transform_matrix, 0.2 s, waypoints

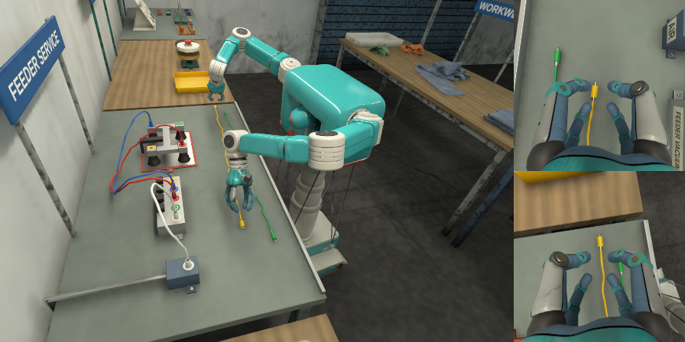R 361 -447 107, -11 -53 -84, -50 76 -42, 37, tips 0 -25 123, 25 0 123, 0 25 123, -25 0 123. L 514 298 81, 11 53 -84, 71 55 44, 37, tips 0 25 123, 25 0 123, 0 -26 123, -26 0 123. Base. Camera 778 909 782, -35 -69 -63, -91 40 7
right matrix: -0.860 -0.498 -0.111 0.361 -0.372 0.761 -0.532 -0.447 0.349 -0.417 -0.839 0.107; gripper: 0.037; thumb: 0.000 -0.025 0.123; index: 0.025 0.000 0.123; middle: 0.000 0.025 0.123; ring: -0.025 0.000 0.123
left matrix: -0.694 0.711 0.110 0.514 0.646 0.549 0.530 0.298 0.317 0.439 -0.841 0.081; gripper: 0.037; thumb: 0.000 0.025 0.123; index: 0.025 0.000 0.123; middle: 0.000 -0.026 0.123; ring: -0.026 0.000 0.123
base: 0.000 0.000 0.000

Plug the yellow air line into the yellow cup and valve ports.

right matrix: -0.823 -0.550 -0.140 0.342 -0.358 0.695 -0.624 -0.484 0.441 -0.463 -0.769 0.084; middle: 0.000 0.025 0.124
left matrix: -0.637 0.760 0.125 0.511 0.646 0.439 0.625 0.299 0.420 0.479 -0.771 0.067; gripper: 0.038; middle: 0.000 -0.025 0.123; ring: -0.025 0.000 0.123
